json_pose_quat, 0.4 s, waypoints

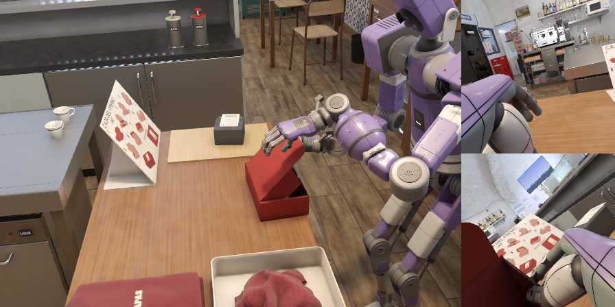R 465 -198 945, 96 25 -15, 27 -95 18, 0, tips 16 38 124, 22 52 126, 2 49 125, -12 46 121. L 533 -8 1065, 44 -29 -85, -90 -22 -38, 61, tips 15 -9 125, 21 -85 125, 4 -85 126, -12 -85 122. Base. Camera 930 1112 1764, -19 -84 -52, -96 26 -6
{"right": {"position": [0.465, -0.198, 0.945], "rotation": [0.024, -0.740, -0.163, -0.652], "gripper": 0.000, "thumb": [0.016, 0.038, 0.124], "index": [0.022, 0.052, 0.126], "middle": [0.002, 0.049, 0.125], "ring": [-0.012, 0.046, 0.121]}, "left": {"position": [0.533, -0.008, 1.065], "rotation": [0.032, -0.733, 0.624, -0.270], "gripper": 0.061, "thumb": [0.015, -0.009, 0.125], "index": [0.021, -0.085, 0.125], "middle": [0.004, -0.085, 0.126], "ring": [-0.012, -0.085, 0.122]}, "base": [0.000, 0.000, 0.000]}

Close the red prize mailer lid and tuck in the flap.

{"right": {"position": [0.466, -0.197, 0.939], "rotation": [0.031, -0.746, -0.168, -0.644], "thumb": [0.011, 0.069, 0.108], "index": [0.019, 0.028, 0.113], "middle": [0.006, 0.037, 0.117], "ring": [-0.012, 0.043, 0.119]}, "left": {"position": [0.512, -0.101, 1.076], "rotation": [0.062, -0.693, 0.702, -0.156], "gripper": 0.064, "thumb": [0.015, -0.007, 0.125], "index": [0.021, -0.087, 0.125], "middle": [0.004, -0.086, 0.126], "ring": [-0.012, -0.087, 0.122]}}
